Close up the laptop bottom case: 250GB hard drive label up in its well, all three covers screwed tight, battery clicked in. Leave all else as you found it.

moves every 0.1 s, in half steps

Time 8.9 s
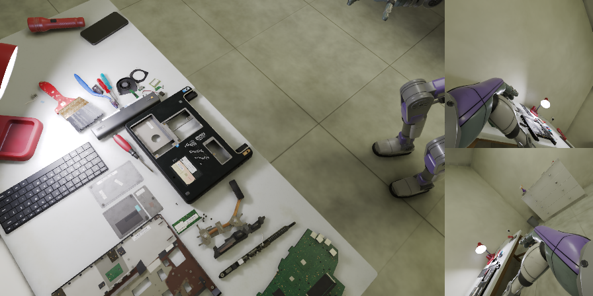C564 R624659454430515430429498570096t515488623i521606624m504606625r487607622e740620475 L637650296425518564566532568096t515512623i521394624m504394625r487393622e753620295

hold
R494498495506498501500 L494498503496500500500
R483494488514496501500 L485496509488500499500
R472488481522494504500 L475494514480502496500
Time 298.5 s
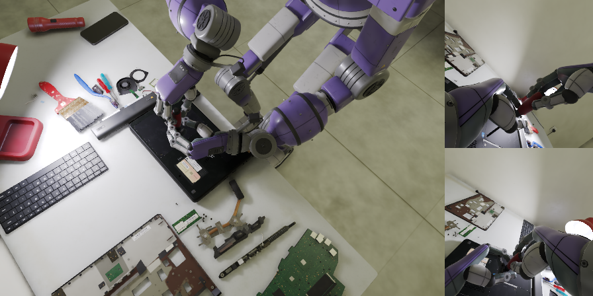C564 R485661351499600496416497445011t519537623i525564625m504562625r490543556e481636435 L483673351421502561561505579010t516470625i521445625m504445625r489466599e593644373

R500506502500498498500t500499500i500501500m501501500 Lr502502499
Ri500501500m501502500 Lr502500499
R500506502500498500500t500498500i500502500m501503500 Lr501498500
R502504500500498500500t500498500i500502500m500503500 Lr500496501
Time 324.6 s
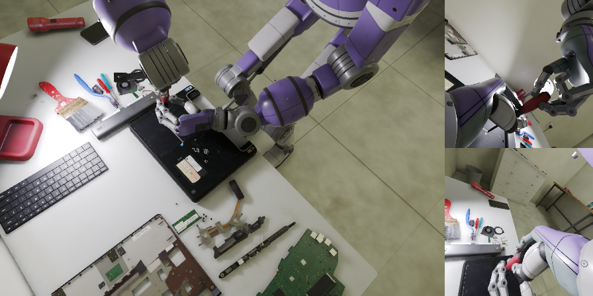C564 R476658367500600497493503600012t516535623i524564625m506561624r490538558e451585404 L474673368421502561561505579009t516470625i521446626m504445625r491466599e589644380

R500504500
R500506500
R502506500
R502506500
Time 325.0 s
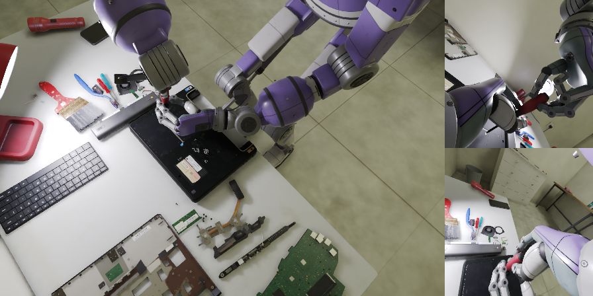C564 R476659367500600497493503600012t516535623i524564625m506561624r490538558e451586403 L474673368421502561561505579009t516470625i521446626m504445625r491466599e589644380

R500508500
L500500498
L500500496r499499500
hold
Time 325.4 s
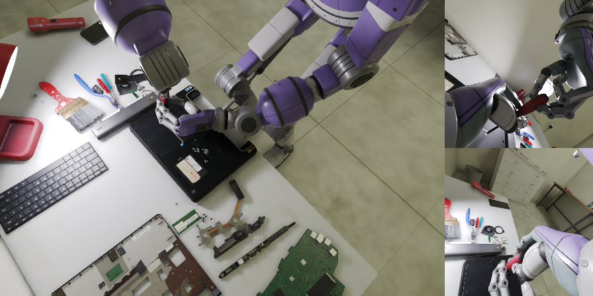C564 R477660367499600497493503600012t516535623i524564625m506561624r490538558e451586403 L474673367421502561561505579009t516470625i521446626m504445625r491466599e589644380

L500500498r500500499
Lr501500500
hold
hold
R500500500
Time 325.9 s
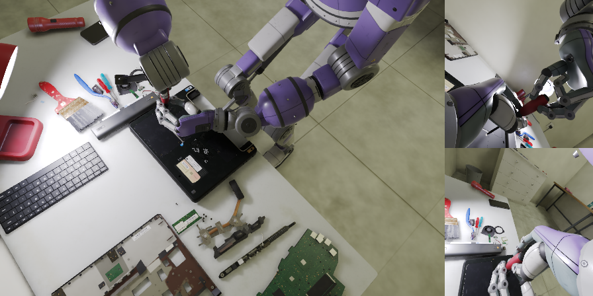C564 R476660367499600497493503600012t516535623i524564625m506561624r490538558e451586403 L474673367421502561561505579009t516470625i521446626m504445625r491465599e589644380

R500496500
R500492500
R500492500
R500494500
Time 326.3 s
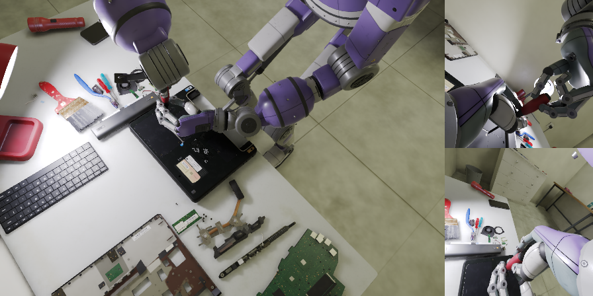C564 R477659367500600497493503600012t516535623i524564625m506561624r490538558e451585404 L474673367421502561561505579009t516470625i521446626m504445625r491465599e589644380

hold
hold
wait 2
R500502500
R500504500
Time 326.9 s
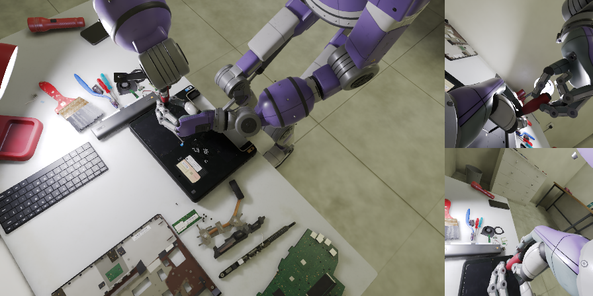C564 R476659367500600497493503600012t516535623i524564625m506561624r490538558e451585404 L474673367421502561561505579009t516470625i521446626m504445625r491465599e589644380

R500504500
R500504500e500496498
R500508500e500496498
R500508500
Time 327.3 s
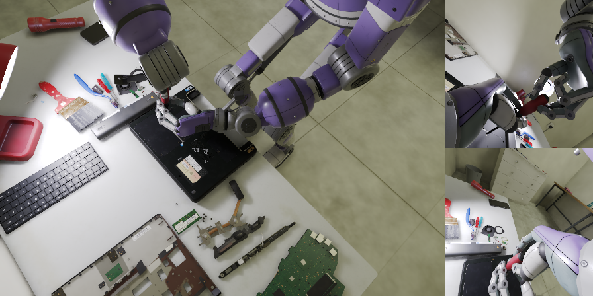C564 R476660367500600497493503600012t516535623i524564625m506561624r490538558e451585403 L474673367421502561561505579009t516470625i521446626m504445625r491465599e589644380

hold
hold
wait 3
R498504500498550498500
R498504498498600496500 L500500498
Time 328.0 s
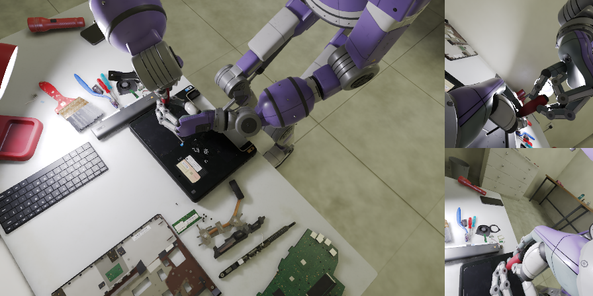C564 R476660367500600496516504599012t516535623i524563625m506561624r490538558e451586405 L474673367421502561561505579009t516470625i521446626m504445625r491465599e589644380

R496504500498622496500e480520558
R496504500498622496500
R496506500499626494500e475514584
R496506500499622494500
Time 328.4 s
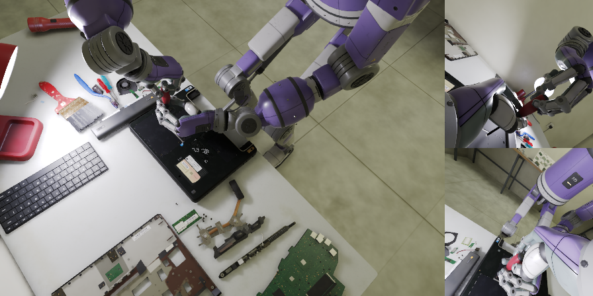C564 R476660367500600496587502549012t516535623i524563625m506561624r490538558e446590418 L474673367421502561561505579009t516470625i521446626m504445625r491465599e589643379

R494506501499624494500 L498500498
R496506502498622496500e487506611
R496506502500622496500
R498508504499624494500e499492606 L500500498
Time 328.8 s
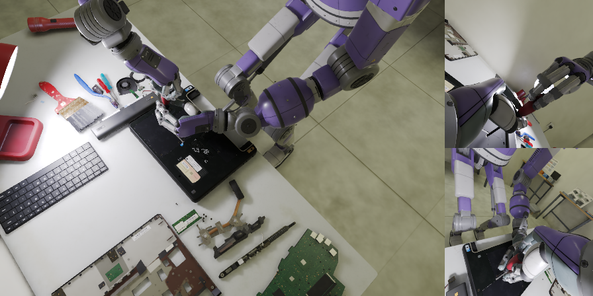C564 R476660367499600497593499464012t516535623i524563625m506561624r490538558e443591440 L474673366421502561561505579009t516470625i521446626m504445625r491465599e589644379

R498508504498610496500
R499508506498596496500
R502508504498586496500e518522564
R504508504500586496500e534556564
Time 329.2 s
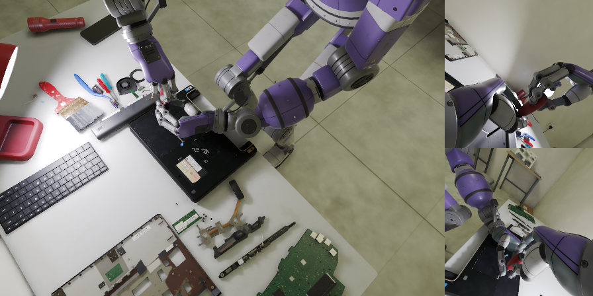C564 R476660367500600496548496413012t516535623i524563625m506561624r490538558e445590456 L474673366421502561561505579009t516470625i521446626m504445625r491465599e589644379

R504508504500588496500e549578557
R500508504500592498500e552580541
R500508504500600498500 Lr499501500
R500508502500608498500
